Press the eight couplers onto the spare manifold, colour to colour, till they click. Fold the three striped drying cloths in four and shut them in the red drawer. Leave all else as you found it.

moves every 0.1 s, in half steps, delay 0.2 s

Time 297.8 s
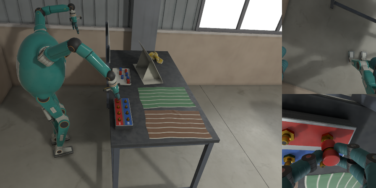C534 R478742589522594525461485591014t500484644i512516645m488516646e408639580 L349697819512599507546501411126t500575645i512426647m488426647e272654795

R502504502e498506490
R500506502e499508488
R500506500e498506490
R502504500
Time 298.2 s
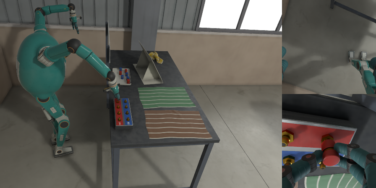C534 R478743589522594525461485591014t500484644i512516645m488516646e407640578 L349697819512599507546501411126t500575645i512426647m488426647e272653795

R502504500
R502504502
R502506502
R502506500
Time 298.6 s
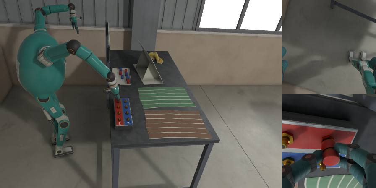C534 R478744589522594525461485591014t500484644i512516645m488516646e407641577 L349697819512599507546501411126t500575645i512426647m488426647e272653795

R502506500
hold
R502504500
R500500500
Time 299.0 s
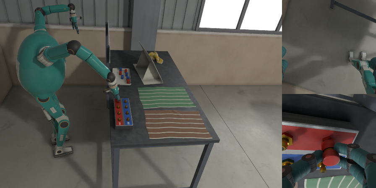C534 R478745589522594525461485591014t500484644i512516645m488516646e408642577 L349697819512599507546501411126t500575645i512426647m488426647e272653795

hold
hold
hold
hold
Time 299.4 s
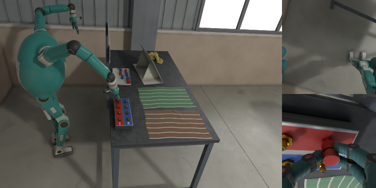C534 R477745589522594525461485591014t500484644i512515645m488516646e408642577 L349697819511599507546501411126t500575645i512426647m488426647e272653795

hold
R502504500
R502508500
R502512500
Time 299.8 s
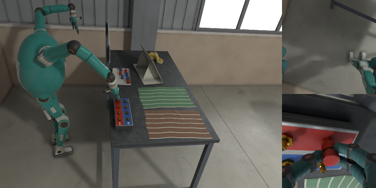C534 R478745589522594525461485591014t500484644i512515645m488516646e408642577 L349697819512599507546501411126t500575645i512426647m488426647e272653795

R502514500
hold
R502514502
hold
Rt500525487i500481493m500480492
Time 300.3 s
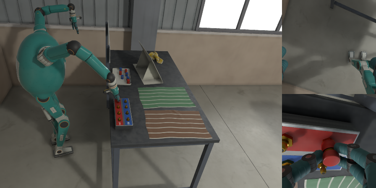C534 R477746589523594525460486591014t500485644i512516645m488516645e408642577 L348697819512599507546501411126t500575645i512426647m488426647e271653795

hold
hold
R502514502
hold
hold
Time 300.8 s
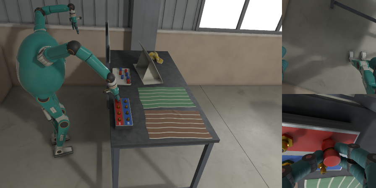C534 R477746589523594525460486591014t500485644i512516645m488516646e408642577 L348697819512599507546501411126t500575645i512426647m488426647e272653795

hold
R502512502
R502506502
R502500502
R502494502
R502490502
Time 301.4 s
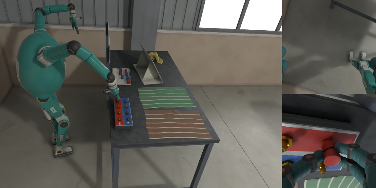C534 R477746589522594525460485591014t500485644i512516646m488517646e408642577 L349697819511599507546501411126t500575645i512426647m488426647e272653795

R504486501
R505488503
R500496502
R502504502
